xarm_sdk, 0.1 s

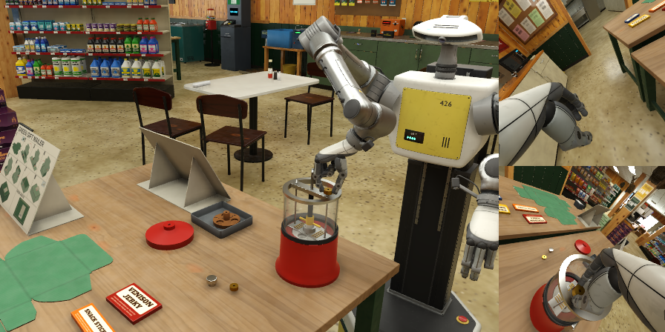R 598 -109 295, 1 0 -100, 28 -96 1, 10, tips 15 32 134, 17 67 135, 7 49 68, -11 47 60. L 600 276 204, 0 0 -100, -99 -17 0, 30, tips 15 -27 134, 25 -73 135, 7 -74 135, -11 -44 71. Base. Camera 1568 411 794, -72 -59 -37, -64 77 0
right.set_servo_cartesian([597.6, -109.2, 295.3, 179.7, -0.3, 16.2])
right.set_gripper_position(83)
right.move_thumb(15.4, 31.6, 134.3)
right.move_index(17.4, 66.8, 135.4)
right.move_middle(7.0, 49.0, 67.5)
right.move_ring(-10.8, 46.8, 60.4)
left.set_servo_cartesian([599.9, 276.2, 203.7, -180.0, 0.1, -80.3])
left.set_gripper_position(246)
left.move_thumb(14.7, -27.3, 134.5)
left.move_index(25.3, -73.2, 135.2)
left.move_middle(6.7, -73.9, 135.4)
left.move_ring(-10.8, -43.8, 71.3)
base.move(0.0, 0.0, 0.0)

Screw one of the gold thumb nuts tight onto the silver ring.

right.set_servo_cartesian([597.3, -109.3, 295.4, 179.6, -0.2, -10.3])
right.set_gripper_position(0)
right.move_thumb(17.4, 49.6, 128.3)
right.move_index(19.8, 49.6, 129.2)
right.move_middle(7.0, 48.2, 68.1)
left.set_servo_cartesian([599.8, 275.7, 204.0, -179.9, 0.2, -80.3])
left.set_gripper_position(249)
left.move_thumb(14.6, -26.6, 133.8)
left.move_index(25.8, -72.4, 135.2)
left.move_middle(6.7, -73.7, 135.3)
left.move_ring(-10.8, -43.7, 71.4)
